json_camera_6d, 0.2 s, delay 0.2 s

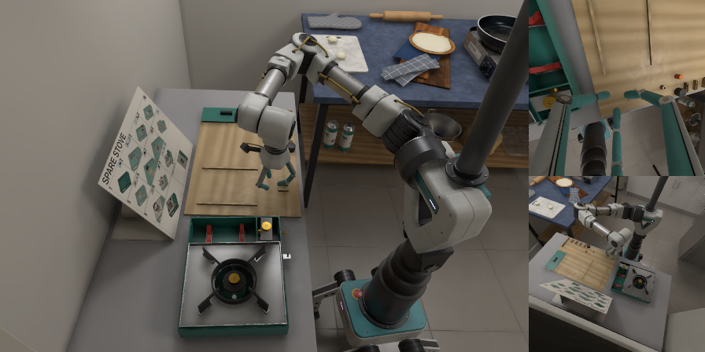R 23 18 1103, -3 47 88, 65 -66 38, 32, tips 0 -22 200, 20 11 200, -19 11 200. Base. Camera 963, 4 -66 -75
{"arm": {"position": [0.023, 0.018, 1.103], "rotation": [-0.760, -0.584, 0.286, 0.649, -0.662, 0.375], "gripper": 0.032, "thumb": [0.000, -0.022, 0.200], "index": [0.020, 0.011, 0.200], "middle": [-0.019, 0.011, 0.200]}, "base": [0.000, 0.000, 0.000]}

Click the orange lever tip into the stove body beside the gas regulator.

{"arm": {"position": [0.033, -0.066, 1.210], "rotation": [-0.945, -0.310, 0.108, 0.327, -0.858, 0.396], "gripper": 0.032, "thumb": [0.000, -0.022, 0.200], "index": [0.020, 0.011, 0.200], "middle": [-0.019, 0.011, 0.200]}, "base": [0.000, 0.000, 0.000]}
